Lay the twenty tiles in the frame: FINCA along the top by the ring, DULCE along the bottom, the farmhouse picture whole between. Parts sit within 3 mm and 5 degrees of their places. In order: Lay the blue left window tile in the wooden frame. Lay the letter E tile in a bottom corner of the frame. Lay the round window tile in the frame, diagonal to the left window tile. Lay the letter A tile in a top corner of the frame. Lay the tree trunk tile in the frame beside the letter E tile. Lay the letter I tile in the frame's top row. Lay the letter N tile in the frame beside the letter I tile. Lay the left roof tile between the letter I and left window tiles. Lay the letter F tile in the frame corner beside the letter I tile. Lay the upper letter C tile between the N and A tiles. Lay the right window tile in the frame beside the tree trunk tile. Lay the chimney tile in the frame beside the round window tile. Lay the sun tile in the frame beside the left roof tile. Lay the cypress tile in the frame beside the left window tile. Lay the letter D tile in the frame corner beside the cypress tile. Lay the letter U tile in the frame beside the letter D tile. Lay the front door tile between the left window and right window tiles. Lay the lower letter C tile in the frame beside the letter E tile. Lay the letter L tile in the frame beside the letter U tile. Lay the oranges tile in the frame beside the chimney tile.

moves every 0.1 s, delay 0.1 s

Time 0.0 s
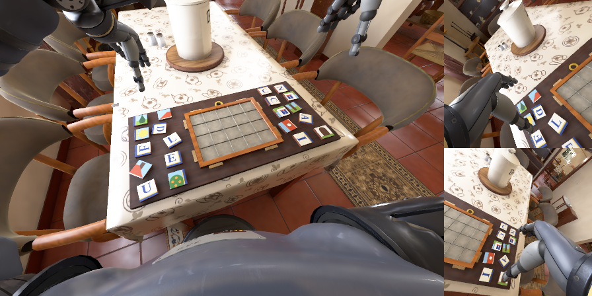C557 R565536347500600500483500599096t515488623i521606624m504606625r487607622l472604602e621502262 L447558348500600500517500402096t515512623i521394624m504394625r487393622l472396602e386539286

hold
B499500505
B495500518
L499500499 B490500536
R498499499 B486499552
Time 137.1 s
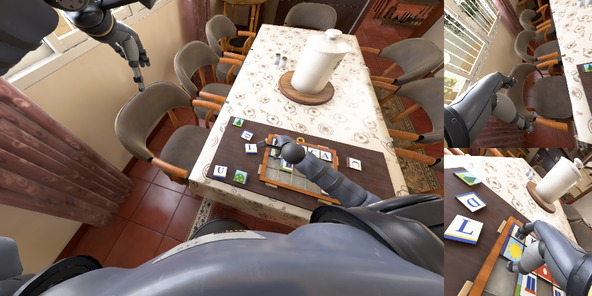C557 R566651343504599510532489594065t515507624i524587625m507587625r490541558l478541552e613607256 L447558348500600500517500402096t515512623i521394624m504394625r487393622l472396602e386539286

R495487506500500501500l500499504
R489488513l500500503
R482491522498501500500r500500502l500500502
R476492529498501500500r500500502l501499502
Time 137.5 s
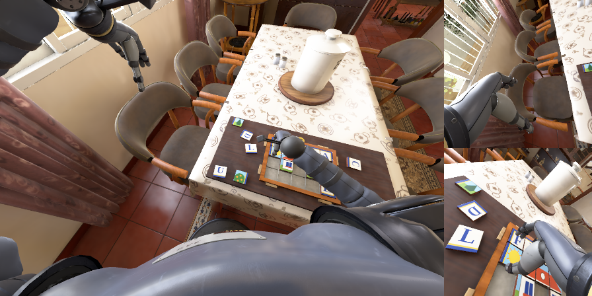C557 R563646347503599510532490594070t515504624i524589625m507590625r490540563l478540557e611608260 L447558348500600500517500402096t515512623i521394624m504394625r487393622l472396602e385539286

R471493534498501501500r500500502l501499502
R469495536498501501500e466510540
R468498537
R468500537499500501500
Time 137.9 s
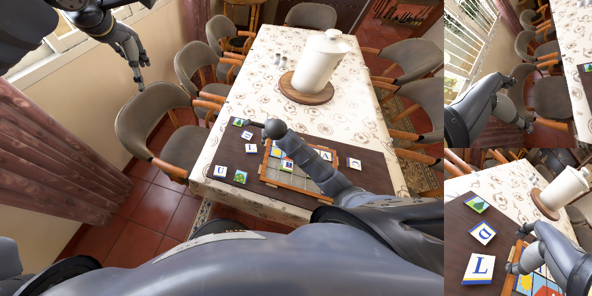C557 R553644359502600506534493594071t515504624i524589625m507590625r490540565l479539559e598614275 L447558348500600500517500402096t515512623i521394624m504394625r487393622l472396602e386539286

R468502537498501501500
R469504537498501501500
R469508537498501501500
R469510537
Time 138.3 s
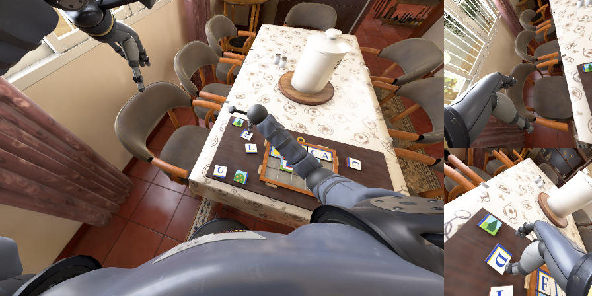C557 R539645376501600503535497594071t515504624i524589625m507590625r490540566l479539559e581615290 L447558348500600500517500402096t515512623i521394624m504394625r487393622l472396602e386539286

R471511534499501501500
R475512530499501501500
R482510522
R489508513500500500500
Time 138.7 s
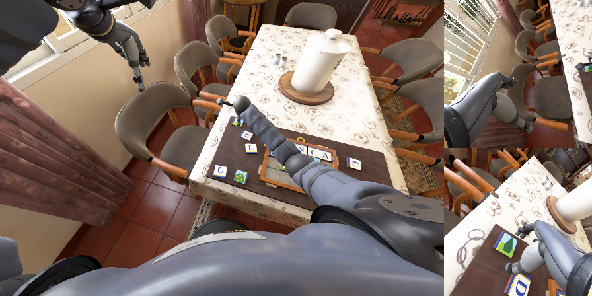C557 R526650391500600500536500593071t515504624i524589625m507590625r490540566l479539559e565611301 L447558348500600500517500402096t515512623i521394624m504394625r487393622l472396602e386539286

R495505506
R499503502
hold
hold
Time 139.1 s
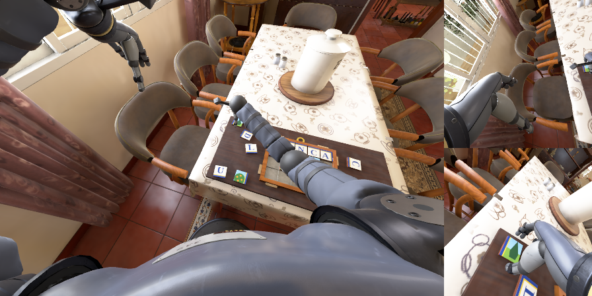C557 R524652394500600500536500593071t515504624i524589625m507590625r490540566l479539559e561609304 L447558348500600500517500402096t515512623i521394624m504394625r487393622l472396602e386539286

R500504500500501501500t500505500i500496500m499496500
R500508501i500495500m499495500
R500509501t499505500i500495500
R500507500t499505500i500495500m500495500
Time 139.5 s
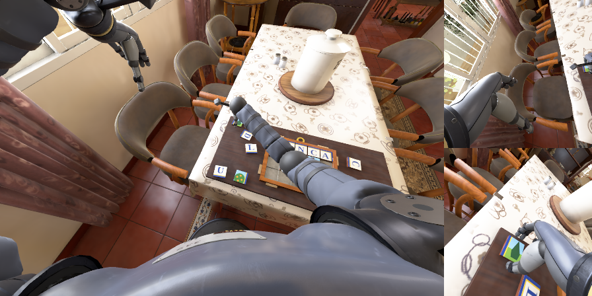C557 R524654394500600500537500593063t516508624i524586625m506586625r490540566l479539559e560610304 L447558348500600500517500402096t515512623i521394624m504394625r487393622l472396602e386539286

R500504499t500505500i500495500m500495500
Ri500495500m500495500
R500500500t500504500i500495500m500495500
Rt500499500i500495500m500495500
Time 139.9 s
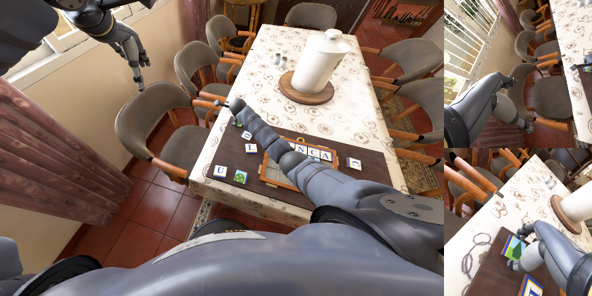C557 R524655394500600500537500593054t515512624i524580625m506581625r490540566l479539559e560610303 L447558348500600500517500402096t515512623i521394624m504394625r487393622l472396602e386539286

Rt500502500i500499500m500499500
Rt500508500i499498500m500498500r500500499l500501499
Rt501512499m500498499r500500497l501500497
Ri499497500
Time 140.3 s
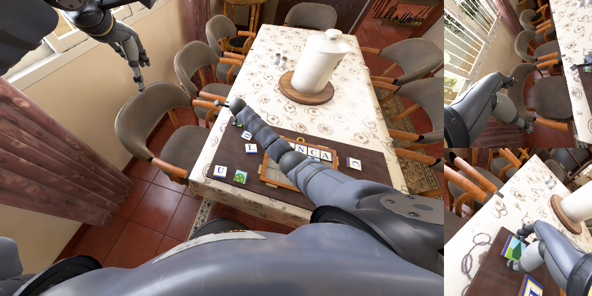C557 R524655394500600500537500593052t515512625i524579626m506579626r490540565l479539559e560610304 L447558348500600500517500402096t515512623i521394624m504394625r487393622l472396602e386539286

Rt501510499i500495500m500495499r500500497l501500497
Ri500493499m500494499r500500497l500500497
Rt500509499
Ri500494499r500500497l500500498
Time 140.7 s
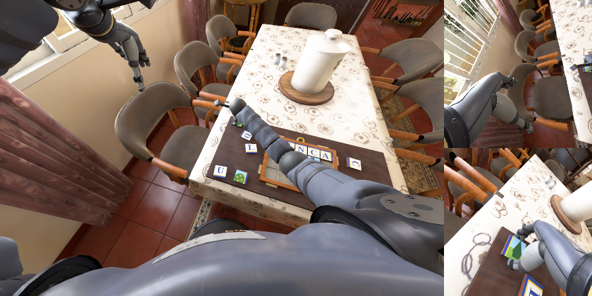C557 R524655394500600500537500593051t515514624i524579626m506579625r490540561l479539555e560610304 L447558348500600500517500402096t515512623i521394624m504394625r487393622l472396602e386539286

R501499500t500510499r500500497l500501498
R501494500e503497503
R501489498e505497503
R504486492r499501498l500501499
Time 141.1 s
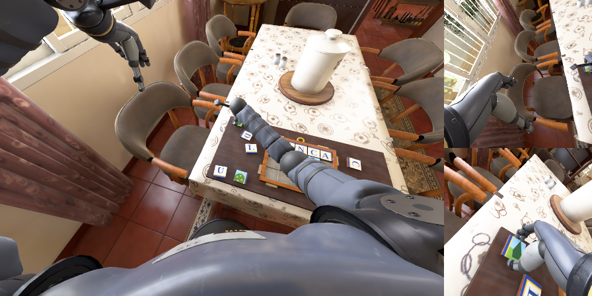C557 R524654394500600500537500593051t515513624i524579625m506579625r491540558l479540553e561610304 L447558348500600500517500402096t515512623i521394624m504394625r487393622l472396602e386539286

R510487483501499499500
R517488472502499499500
R522489463502499499500r500502499l500501499
R525490457
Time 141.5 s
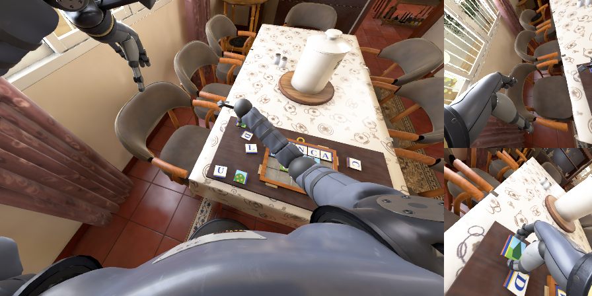C557 R529649385501600502536498593051t515513624i524579625m506579625r490541557l478541552e568612299 L447558348500600500517500402096t515512623i521394624m504394625r487393622l472396602e386539286

R527491453501499499500
R528493452502499499500e541505465
R529495452e542501464
R528498452501499499500e540498462
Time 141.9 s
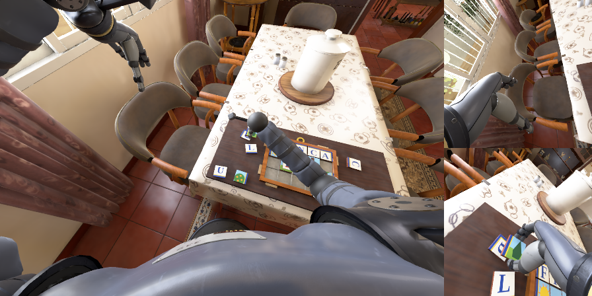C557 R540645366502600505535494594051t515513624i524579625m506579625r490543556l478542551e584617285 L447558348500600500517500402096t515512623i521394624m504394625r487393622l472396602e386539286

R528501451501499499500e539495459
R528502451502499499500e539491457
R528504452e539486456
R526506456501499499500e535481459
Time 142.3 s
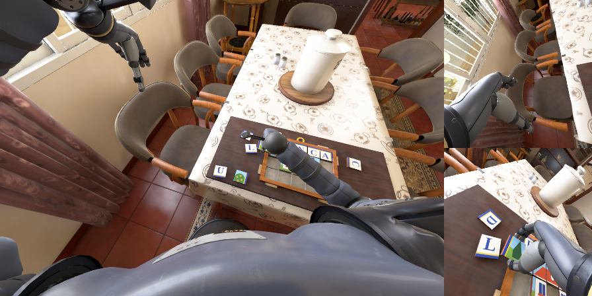C557 R552645345503600508533491594051t515513624i524579625m506579625r490543556l478542551e601614268 L447558348500600500517500402096t515512623i521394624m504394625r487393622l472396602e386539286

R523507462501499499500e530479464
R516507472e522483473
R510505482501500500500e514488483
R505504492
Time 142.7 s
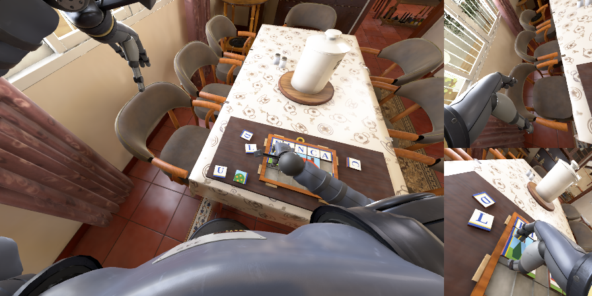C557 R560648331503599510532490594051t515513624i524579625m506579625r490543556l478542551e614607252 L447558348500600500517500402096t515512623i521394624m504394625r487393622l472396602e385539286

R502504497
hold
hold
hold
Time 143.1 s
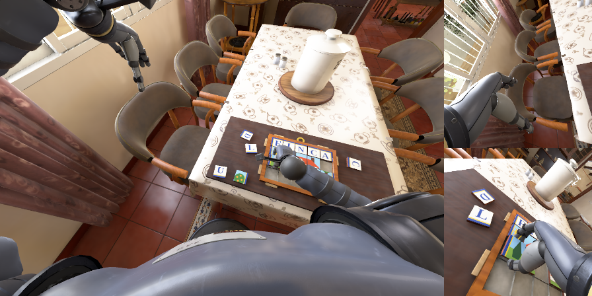C557 R561649329503599510532489594051t515513624i524579625m506579625r490543556l478542551e615605250 L447558348500600500517500402096t515512623i521394624m504394625r487393622l472396602e386539286

R499503501
R499506501
R499506501
R500504500
Rt502510499
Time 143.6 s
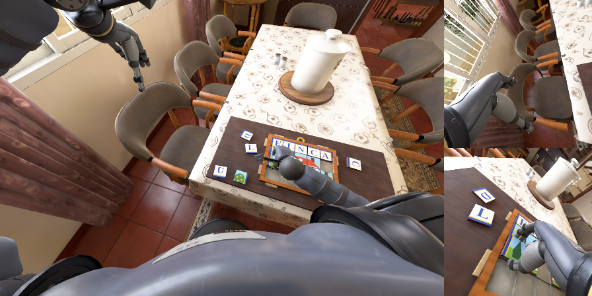C557 R561651329503599510532489594051t515513624i524579625m506579625r490543556l478542551e615606249 L447558348500600500517500402096t515512623i521394624m504394625r487393622l472396602e386539286

hold
hold
R500501500t500505500i500498500m500498500
Rt499500500i500499500m500501500
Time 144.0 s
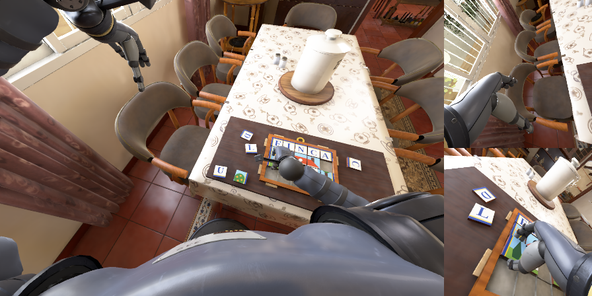C557 R561652329503599510532489594051t516513624i524579625m506579625r490543556l478542551e615606249 L447558348500600500517500402096t515512623i521394624m504394625r487393622l472396602e386539286

R500501500t499498500i500502500m500502500
Rt500498500i500503500m500503500
R500499500t500497500i500504500m500504500
R500496500t500493500i500508500m500509500r500499502l500499501
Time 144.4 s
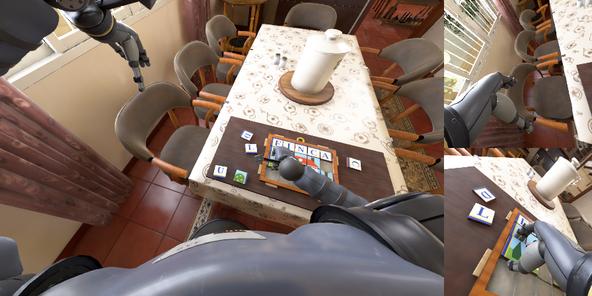C557 R561652329503599510532489594054t515511624i524580625m506580625r490543556l478542551e615606249 L447558348500600500517500402096t515512623i521394624m504394625r487393622l472396602e386539286

R500492500i500508500m500509500r500497503l501497503
R499488501500501500500m500506500r500498506l501498505
R495486507499502500500m500502500r500499504l500499503
R490486516499502500500r500500503l500500502
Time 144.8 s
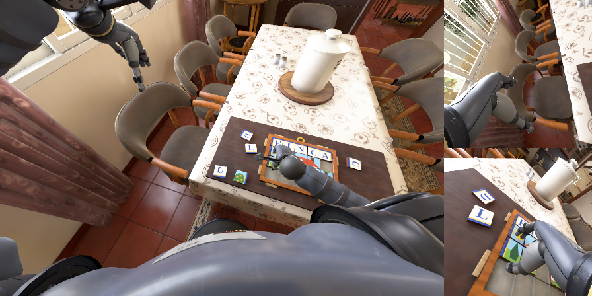C557 R561649329503599510533489594070t515505624i524589625m506590625r490540559l479539554e615606250 L447558348500600500517500402096t515512623i521394624m504394625r487393622l472396602e386539286

R483488526498504501500r500500502l500500502
R477491535497505501500r500500502
R473496541497505501500r500500502e460520544
R471499544498505501500r500500502l501500502e459514545
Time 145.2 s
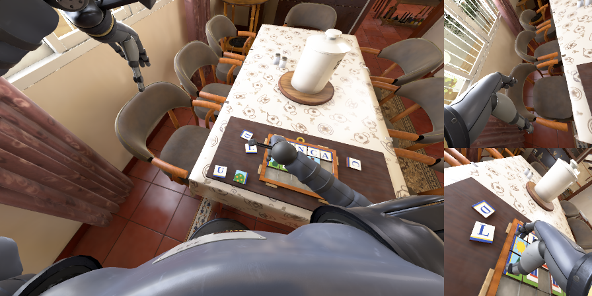C557 R556644338503600508537492592071t515504624i524589625m506590625r490540563l478539556e604614262 L447558348500600500517500402096t515512623i521394624m504394625r487393622l472396602e385539286

R471504545498505501500r500500502
R471508544498505501500r500500502
R474512541498505501500l500500501
R477514536498505502500l500500501
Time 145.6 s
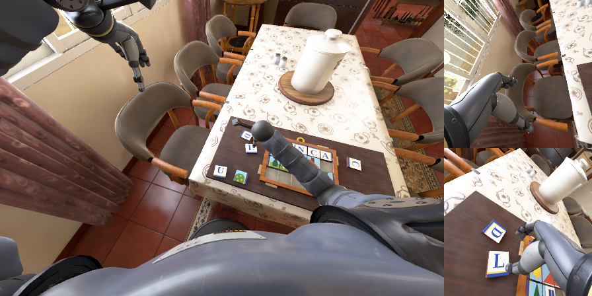C557 R544645356502600504544496590071t515504624i524590625m506590625r490540565l479539558e586618280 L447558348500600500517500402096t515512623i521394624m504394625r487393622l472396602e386539286

R483514526498504502500
R489511516
R496507507500501500500
hold
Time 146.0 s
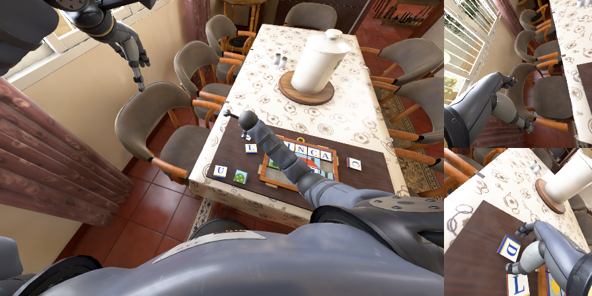C557 R534651370500600500550500587071t515504624i524590625m506590625r490540566l479539559e574618288 L447558348500600500517500402096t515512623i521394624m504394625r487393622l472396602e386539286

R500501500
hold
R500500500
hold
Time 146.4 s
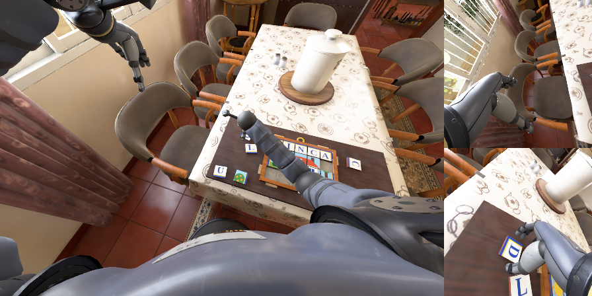C557 R534652371500600500550500586071t515504624i524590625m506590625r490540566l479539559e573618289 L447558348500600500517500402096t515512623i521394624m504394625r487393622l472396602e386539286

hold
Re493504495
Re484510489
Re477512486
Re476511486
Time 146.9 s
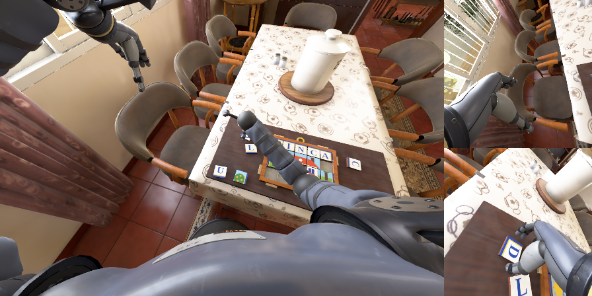C557 R534652371500600500550500586071t515504624i524590625m506590625r490540566l479539559e570620287 L447558348500600500517500402096t515512623i521394624m504394625r487393622l472396602e385539286

hold
hold
Re497501498
hold
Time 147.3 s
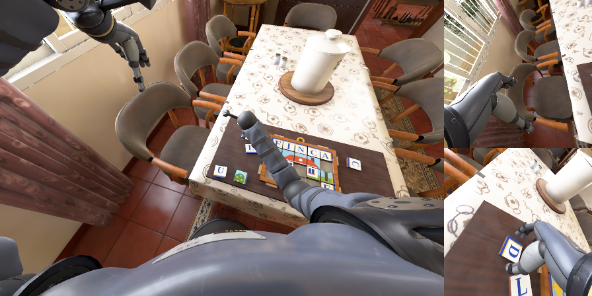C557 R534652371500600500550500586071t515504624i524590625m506590625r490540566l479539559e564623283 L447558348500600500517500402096t515512623i521394624m504394625r487393622l472396602e386539286

hold
R500504500t500502500i500497500m500498500e504500501
R500508501t500505500i500495500m500495500e507499502
R501509501
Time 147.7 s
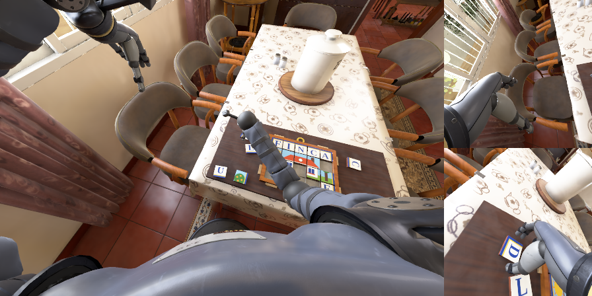C557 R534652371500600500550500586070t515504624i524589625m506589625r490540566l479539559e564623283 L447558348500600500517500402096t515512623i521394624m504394625r487393622l472396602e386539286

R500507500t500505500i500495500m500495500
R500504500t500504500i500495500m500495500
Rt500504500i500495500m500495500
R500500500t500504500i500495500m500495500
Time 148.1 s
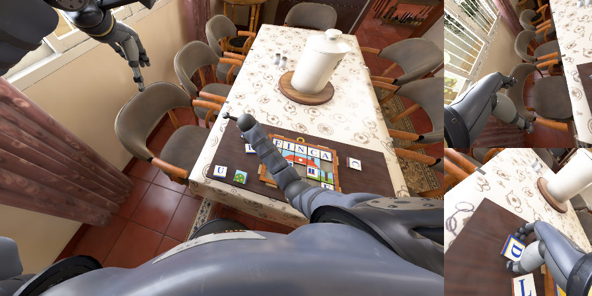C557 R534655371500600500550500586060t515509624i524584625m506584625r490540566l479539559e565623283 L447558348500600500517500402096t515512623i521394624m504394625r487393622l472396602e385539286

Rt500504500i500495500m500495500
Rt500499500i500495500m500495500
R500500499500499500500t500503500i499499500m500499500
Rt500509499i499498499m500498499r500500498l500500498
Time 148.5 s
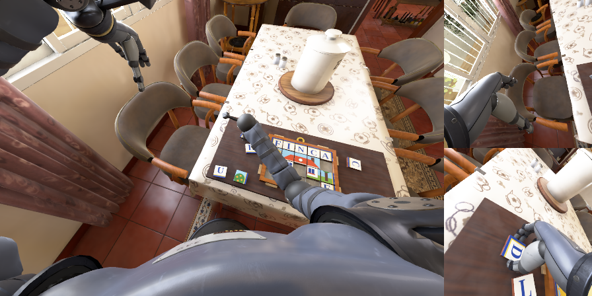C557 R534655371500600500550500587053t515510624i524578626m506578626r490540566l479539559e565623283 L447558348500600500517500402096t515512623i521394624m504394625r487393622l472396602e386539286

Rt501512499m500498499r500500497l501500497
Rt501512499i500496500m500496499
Ri500494500m500494499r500500497l501501497
Rt500509499r500500497
